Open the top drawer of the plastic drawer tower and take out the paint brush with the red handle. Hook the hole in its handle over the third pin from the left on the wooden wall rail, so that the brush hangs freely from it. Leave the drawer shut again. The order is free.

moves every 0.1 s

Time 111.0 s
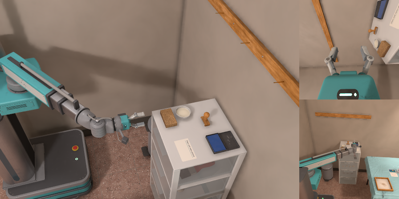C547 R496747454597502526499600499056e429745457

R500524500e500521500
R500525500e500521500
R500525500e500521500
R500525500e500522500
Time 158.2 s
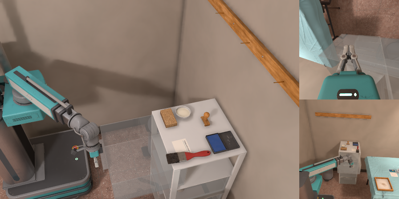C547 R439814438509594467475534591000e415768470

hold
R500500500500500500500
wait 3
R505500501
R511500502
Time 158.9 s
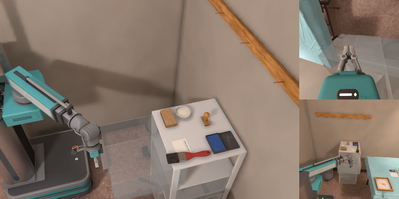C547 R440814438509594468475534591000e415768469

R518500504500500501500
R525500507
R535500509
R544500512
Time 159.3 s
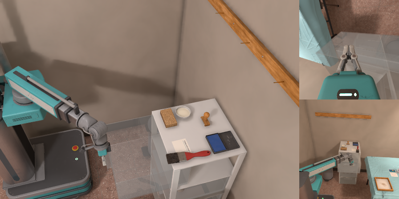C547 R448814440508594467475533591000e426768471

R549500513
R550500513
R551500513
R550500514
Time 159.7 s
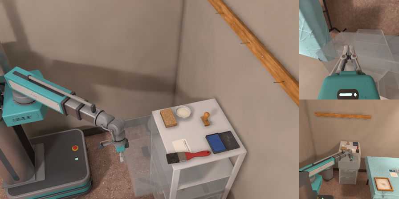C547 R469814446508594467475533591000e446768474

R551500514
R550500514
R550500513
R549500513
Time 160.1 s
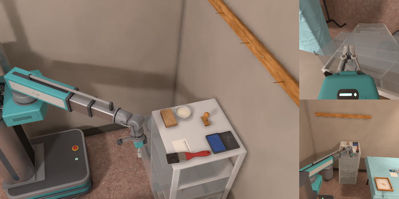C547 R494814453508594468475533591000e467768478

R545500512
R538500511
R528500508
R520500505
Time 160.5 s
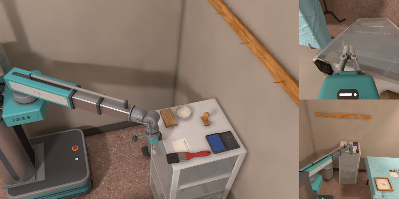C547 R511814457508594468475533591000e483768481

R514500504
R511500503
R506499502
R502499500499500500500
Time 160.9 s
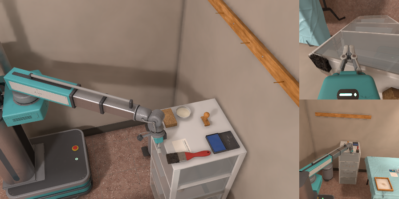C547 R516814459508594468475533591000e488768482

R496499499498500499500
R491499498498500499500
R487498497498500499500
R488498496498500499500
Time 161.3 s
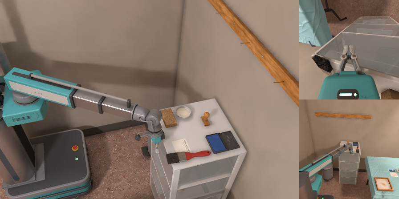C547 R514814458509593465475536590000e484768483

R492499498498500500500
hold
R500500500
hold
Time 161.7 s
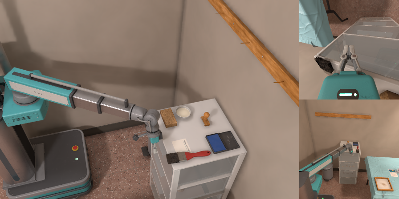C547 R511814457509593463475538589000e482768483

hold
hold
R500498500
R500492500e500492500
R500483500e500484500
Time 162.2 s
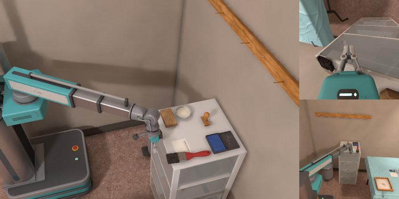C547 R511812457509593463475538589000e482767483

R500476500e499479501
R500472500e499478502
R500471500e499478502
R500472500e499479501
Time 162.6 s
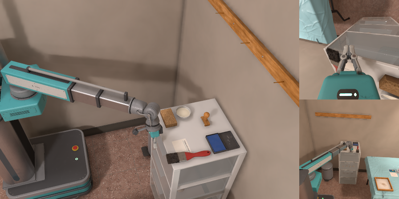C547 R511802457510592462475539589000e482757484

R500473500e499478500
R500476500e500478499
R500482500e500481497
hold
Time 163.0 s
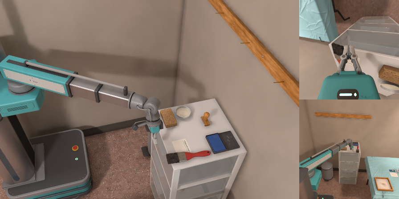C547 R511793457509593463475538589000e482748483

hold
R501501500500500500540
R505501499502500499540
R512501498503500498540
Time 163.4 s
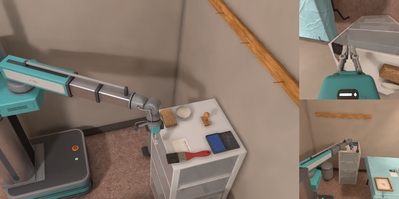C547 R512793457510593464475537590003e483747483

R523502497505500497540
R532503496508500496538
R541504495510500495500
R546503494512500494500
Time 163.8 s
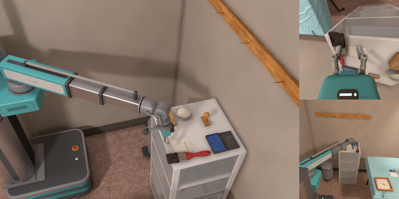C547 R528794455516596477478526594041e494747476

R549502493512500493500
R548500491512500493500
R548499491512501493500
R547498491511501493500
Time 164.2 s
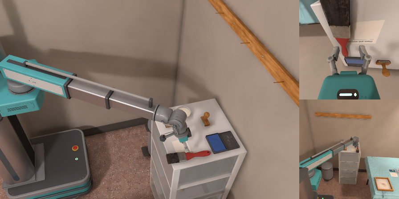C547 R550794451526596495481511598049e511747464

R542497491510501494500
R535497492509500495500
R525497494506500496500
R516498497504500497500
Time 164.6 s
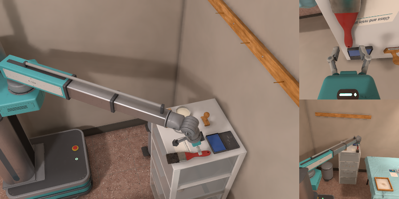C547 R563793448533594505481501598049e523747455

R507498499
R502499499
hold
hold
R499502500
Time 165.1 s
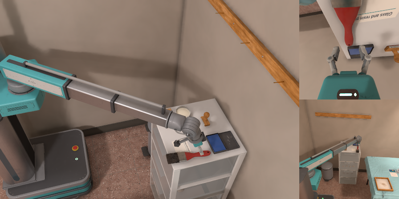C547 R565793448533594506481500598049e525747454

R500509500e500509501
R500517500e500517500
R500523500e501521501
R500524500e501522500
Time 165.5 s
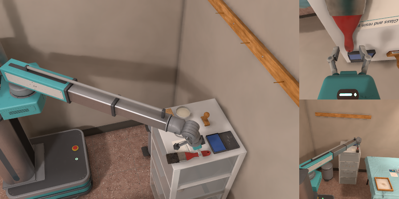C547 R564801448533594506481500598049e525754454

R500521500e500521500
R500514500e499514500
hold
hold
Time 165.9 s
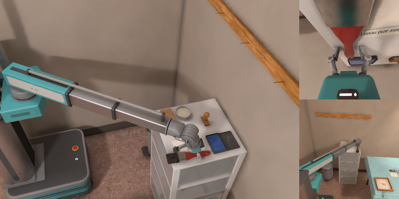C547 R565806448533594506481500598049e525760454

hold
hold
R500499500500500500460
R500500500500500500460
R500500500500500500460
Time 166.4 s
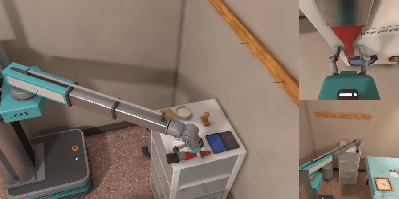C547 R565806448533594506481500598046e525760454

R500500500500500500460
R500499500500500500461
hold
hold
